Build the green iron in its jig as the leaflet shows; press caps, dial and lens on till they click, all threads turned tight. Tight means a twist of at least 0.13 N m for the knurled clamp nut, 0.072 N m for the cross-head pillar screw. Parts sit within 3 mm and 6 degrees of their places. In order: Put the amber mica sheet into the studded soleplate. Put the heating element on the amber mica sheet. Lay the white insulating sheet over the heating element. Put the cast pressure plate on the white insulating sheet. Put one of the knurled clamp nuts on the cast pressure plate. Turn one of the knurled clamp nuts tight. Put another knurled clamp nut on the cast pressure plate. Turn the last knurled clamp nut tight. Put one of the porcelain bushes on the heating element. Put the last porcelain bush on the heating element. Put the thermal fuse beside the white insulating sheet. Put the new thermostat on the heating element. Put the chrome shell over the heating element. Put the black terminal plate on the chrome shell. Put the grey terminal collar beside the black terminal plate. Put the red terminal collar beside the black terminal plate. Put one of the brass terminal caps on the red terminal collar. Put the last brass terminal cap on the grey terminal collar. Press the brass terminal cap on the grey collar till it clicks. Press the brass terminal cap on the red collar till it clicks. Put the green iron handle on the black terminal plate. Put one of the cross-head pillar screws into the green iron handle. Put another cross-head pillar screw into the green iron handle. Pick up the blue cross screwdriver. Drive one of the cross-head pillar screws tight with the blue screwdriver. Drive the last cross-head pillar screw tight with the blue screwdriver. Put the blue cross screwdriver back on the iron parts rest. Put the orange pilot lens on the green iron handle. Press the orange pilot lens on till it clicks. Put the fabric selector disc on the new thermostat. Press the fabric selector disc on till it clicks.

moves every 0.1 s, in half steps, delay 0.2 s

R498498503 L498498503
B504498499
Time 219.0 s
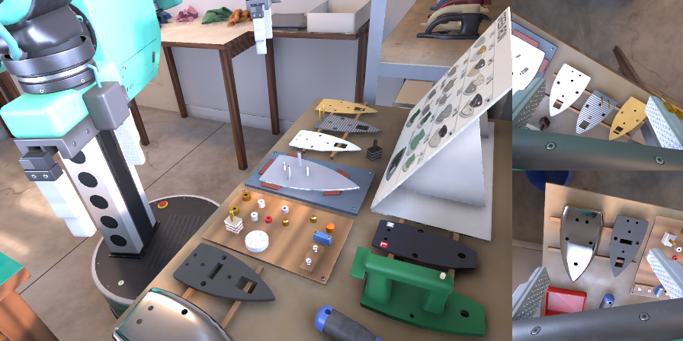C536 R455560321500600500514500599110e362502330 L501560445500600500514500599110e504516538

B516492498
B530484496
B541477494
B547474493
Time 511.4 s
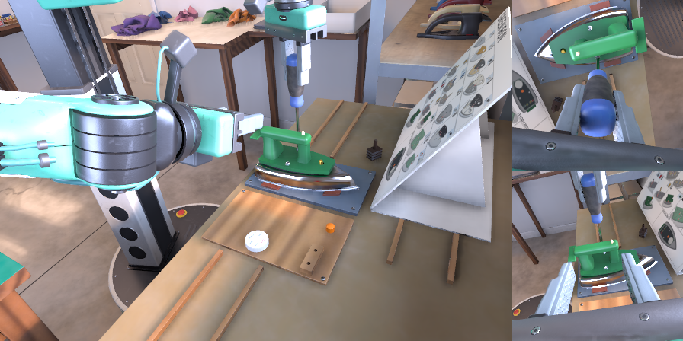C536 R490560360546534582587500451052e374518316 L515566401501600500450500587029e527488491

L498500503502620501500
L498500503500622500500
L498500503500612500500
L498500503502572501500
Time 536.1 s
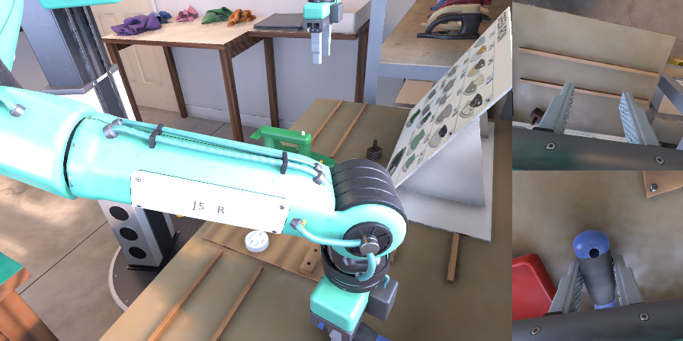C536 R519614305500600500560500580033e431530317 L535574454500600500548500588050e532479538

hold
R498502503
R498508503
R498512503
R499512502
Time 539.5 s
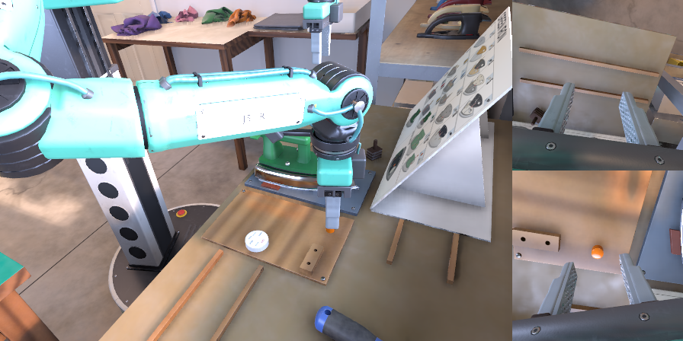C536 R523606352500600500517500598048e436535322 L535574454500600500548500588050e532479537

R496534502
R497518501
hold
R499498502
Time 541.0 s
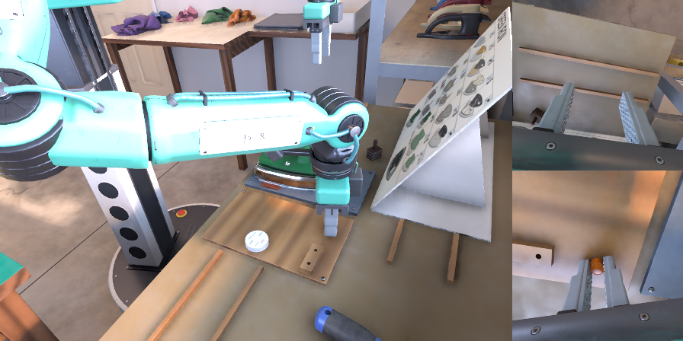C536 R523613352500600499517501598014e436538324 L535574454500600500548500588050e532479538

R498394518e509468482
R495404537502500501500
R489430566
R483458591
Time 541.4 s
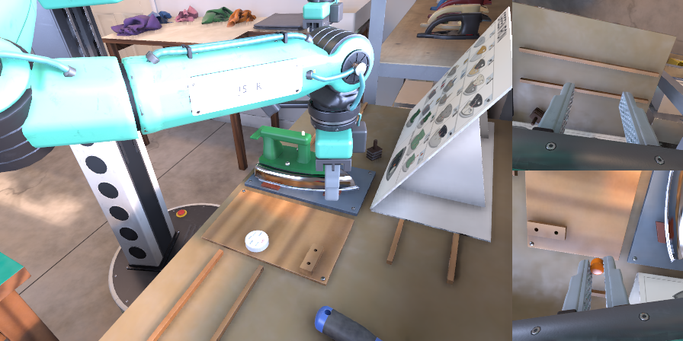C536 R523592354500600499517501599014e436530319 L535574454500600500548500588050e532479538

R480476606
R481484609502500501500
R481490609
R482494604
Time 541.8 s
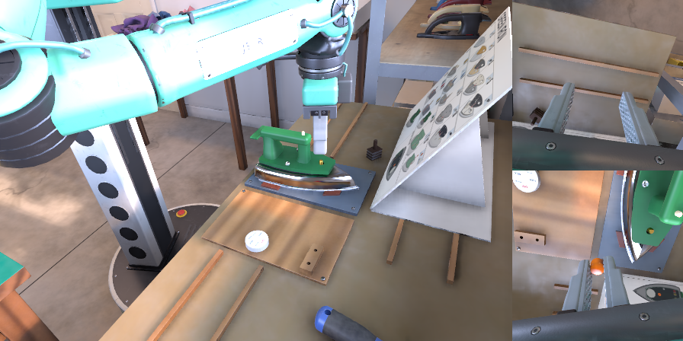C536 R520582370500600500517500599014e441532321 L535574454500600500548500588050e532479538

R487514577
R492532542
R495528516
hold
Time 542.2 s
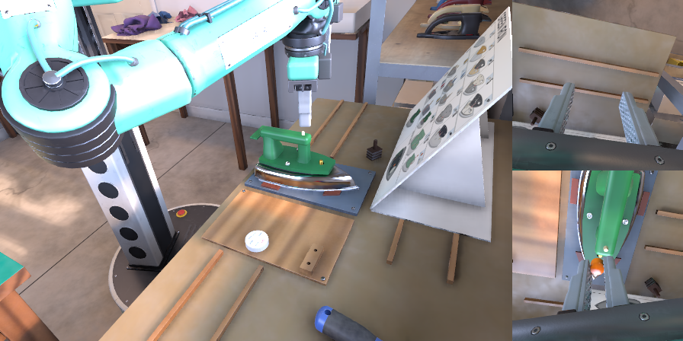C536 R516582390500600500517500599014e447539330 L535574454500600500548500588050e532479537

R497500501
hold
hold
R497502501
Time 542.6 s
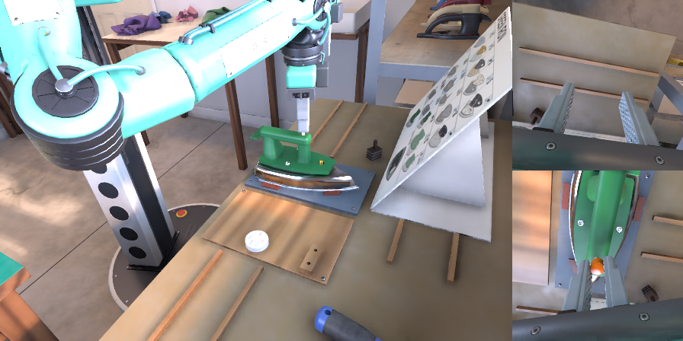C536 R516585392500600501517500599014e447541331 L535574454500600500548500588050e532479537

R497506501
R497508501
R497504501
R497502501
hold
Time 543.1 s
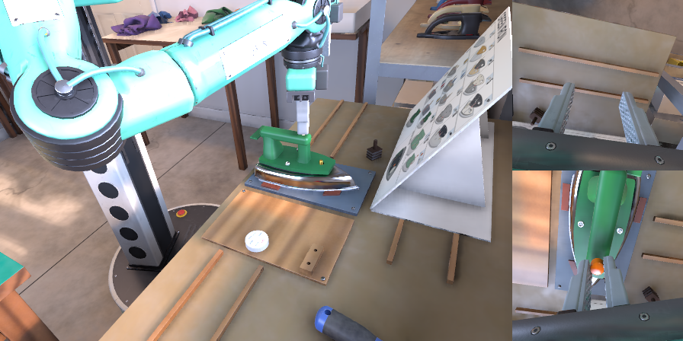C536 R516587392499600501517500599014e446541331 L535574454500600500548500588050e532479537

hold
R499504502
R499508502
hold
hold
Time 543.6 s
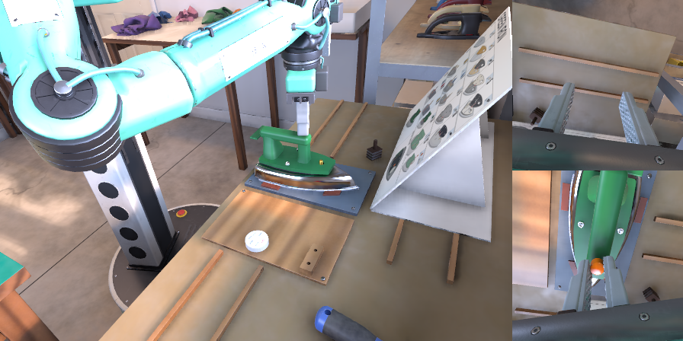C536 R516587392500600501517500599014e446541331 L535574454500600500548500588050e532479537

hold
R497500501500500500510
R497500501500500500508
hold
hold
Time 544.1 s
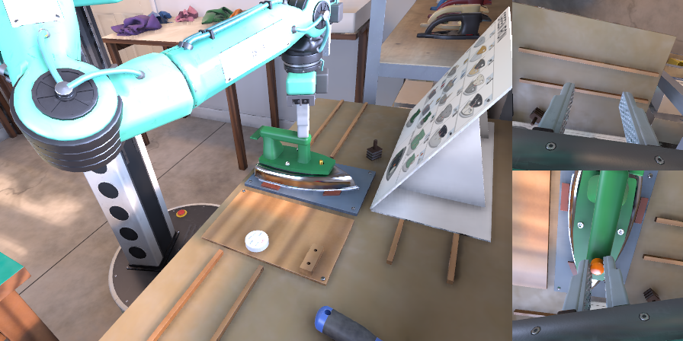C536 R516588392500600501517500599020e446541331 L535574454500600500548500588050e532479537

R499488502
R501476503498500499500
R502474501
R499484502
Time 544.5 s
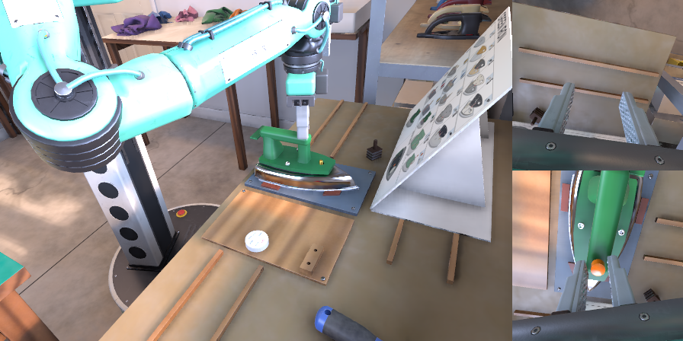C536 R516588392499600501517500599022e446541331 L535574454500600500548500588050e532479537

hold
hold
hold
R499498502500500500478
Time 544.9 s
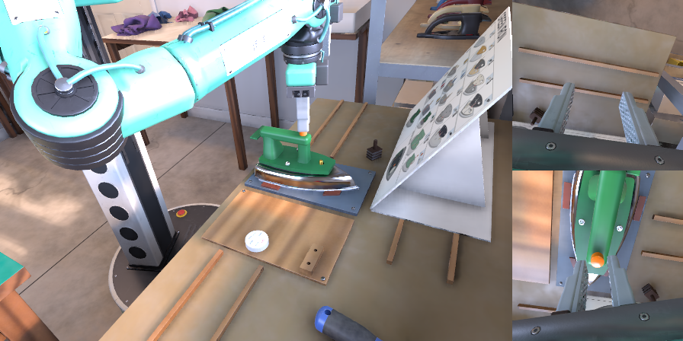C536 R516585392500600500517500599022e447540331 L535574454500600500548500588050e532479537

hold
hold
hold
R497502501
R497508501
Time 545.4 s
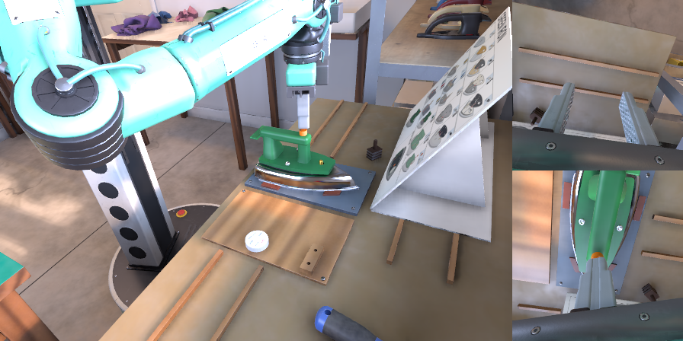C536 R516585392500600500517500599000e447540331 L535574454500600500548500588050e532479537

R497508501
hold
R499502502
hold
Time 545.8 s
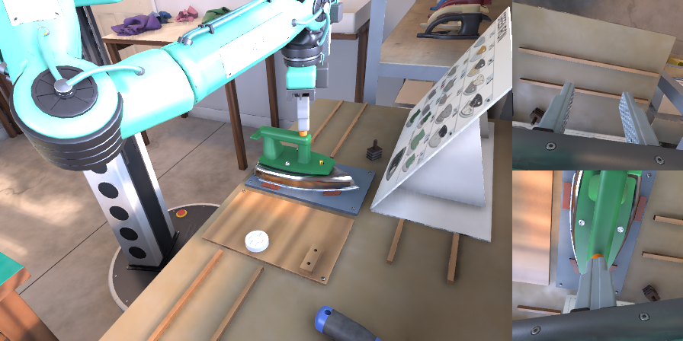C536 R516586392500600500517500599000e446541331 L535574454500600500548500588050e532479537

hold
R499510502e503498499
R499518502
R497524501
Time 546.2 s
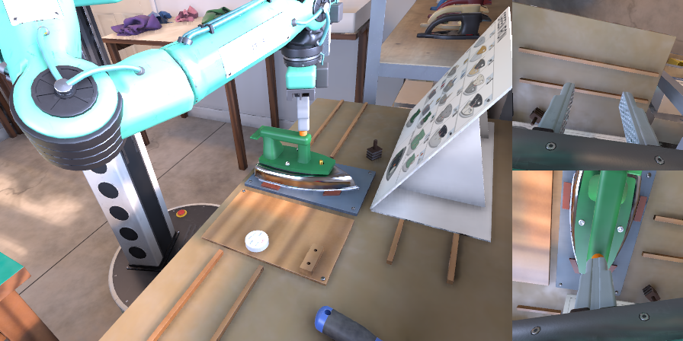C536 R516586392500600500517500599000e446541331 L535574454500600500548500588050e532479537

R499528502
R499530502500500500500
R499528502
R499520502
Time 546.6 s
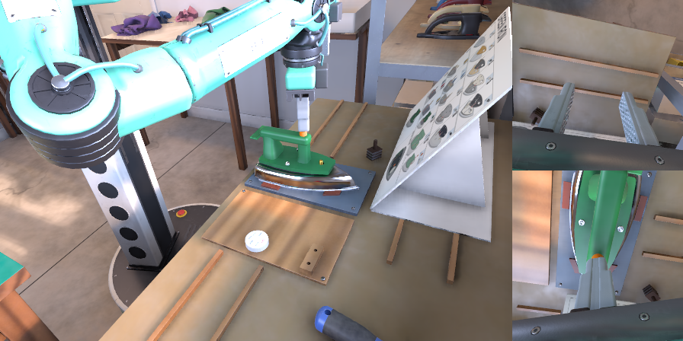C536 R516586392500600500517500599000e447540331 L535574454500600500548500588050e532479537

R499510502
R499504502
R499500502
hold
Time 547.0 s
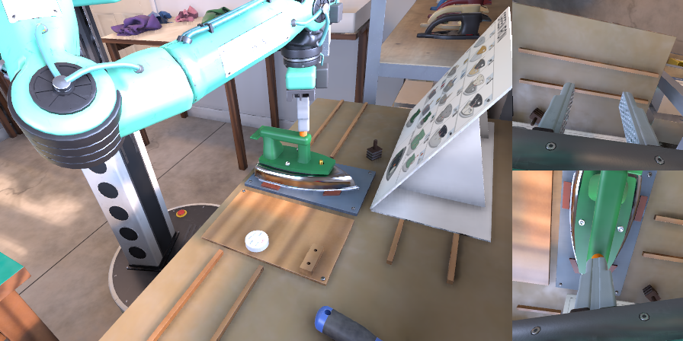C536 R516586392500600500517500599000e447540331 L535574454500600500548500588050e532479537

hold
hold
hold
R490480489500498500540
R479464470500496500540
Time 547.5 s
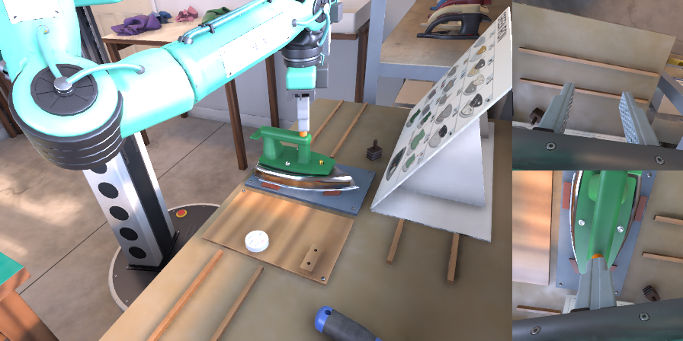C536 R516586392500600500517500599000e447540331 L535574454500600500548500588050e532479537

R464472442501494498538
R448490418500492500500
R440500403500490500500
R440502403500490500500
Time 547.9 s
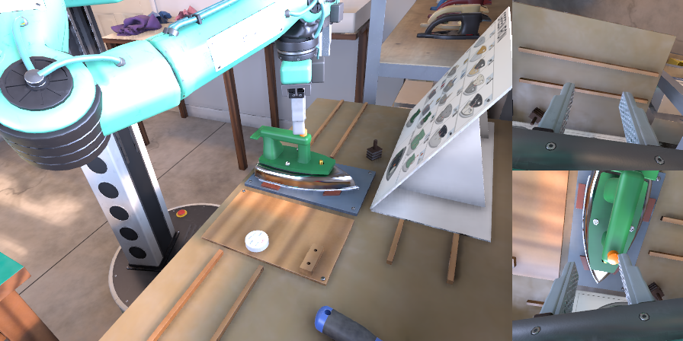C536 R512581386500600500515500599050e442536325 L535574454500600500548500588050e532479538

R441502406500490500500
R444504408500490500500
R447516412500490500500
R452538422500492500500
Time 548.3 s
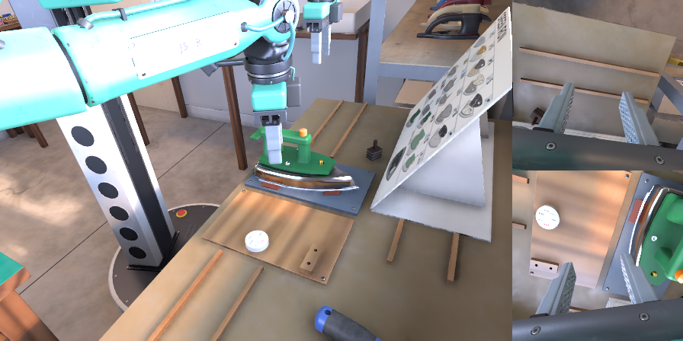C536 R500582365500600500507500600050e423523312 L535574454500600500548500588050e532479538

R466570448499494502500
R483592478
R493592496
R497574501
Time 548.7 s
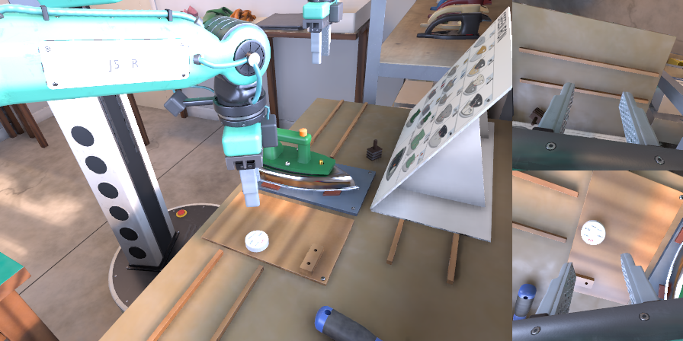C536 R491590349500600500501500600050e411512306 L535574454500600500548500588050e532479538

R496542502
R498512503
hold
hold
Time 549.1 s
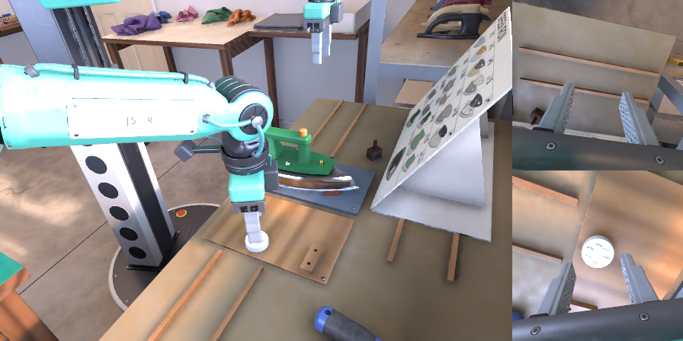C536 R490606348500600500501500600050e412519309 L535574454500600500548500588050e532479538

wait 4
R499498502
hold
hold
R499516502
R499536502
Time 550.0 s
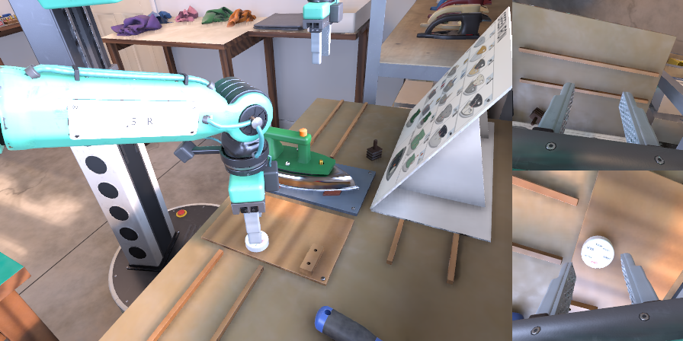C536 R491606348500600500501500600050e412520309 L535574454500600500548500588050e532479538

R498542503
R498536503
R499520502
hold
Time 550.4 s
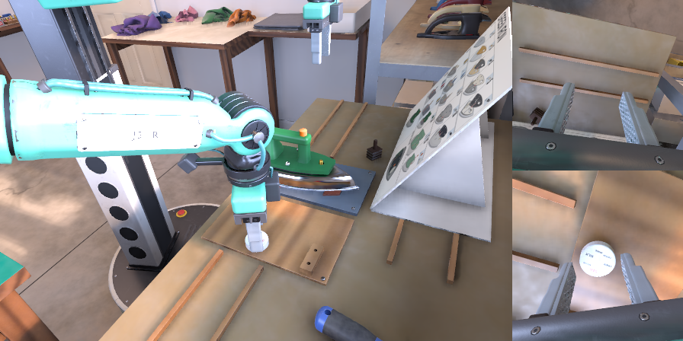C536 R491612348500600500501500600050e412523311 L535574454500600500548500588050e532479538

hold
hold
R499496502498500499482
Re506498499
hold
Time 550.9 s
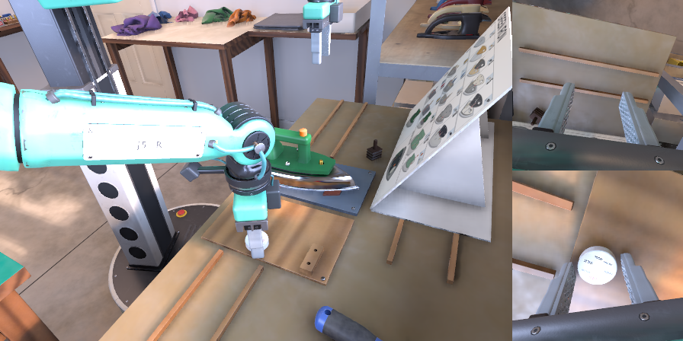C536 R491615348500600500501500600050e413524312 L535574454500600500548500588050e532479538

R499498502
hold
hold
hold
R499468502
